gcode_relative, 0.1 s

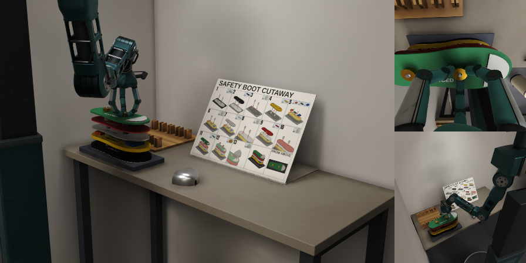R 346 299 233, 0 0 -100, -33 -94 0, 21, tips 0 -20 152, 16 10 151, -15 9 151. Base. Camera -418 -1321 662, 53 80 -27, 84 -55 0

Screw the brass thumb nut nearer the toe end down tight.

G91 G1 X-0.3 Y0.3 Z0.4 A0.1 B0.1 C-2.6 S6.1
M100 (middle) -0.5 -0.1 1.0
